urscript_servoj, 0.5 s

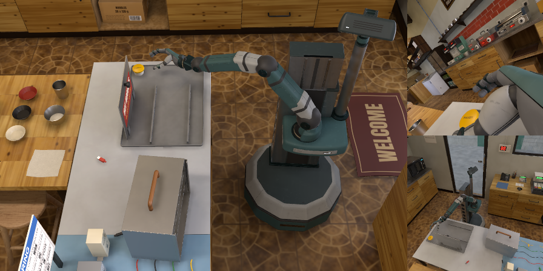R joints 110 36 79 -16 80, -176 -764 104, 30 -93 -23, -95 -32 4, 76, tips 15 1 124, 21 92 125, 4 92 125. Torso joints 339. Base. Camera 1511 -313 1775, -59 -8 -80, -9 100 -3
servoj([1.9142, 0.6362, 1.3796, -0.2822, 1.3917])
rq_move(54)
set_thumb([0.015, 0.001, 0.124])
set_index([0.021, 0.092, 0.125])
set_middle([0.004, 0.092, 0.125])
set_torso([0.339])
set_base([0.000, 0.000, 0.0000])

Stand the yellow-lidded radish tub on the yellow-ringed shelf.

servoj([1.9254, 0.8644, 1.1516, -0.2809, 1.3855])
rq_move(55)
set_index([0.021, 0.093, 0.125])
set_base([0.000, 0.000, 0.0005])
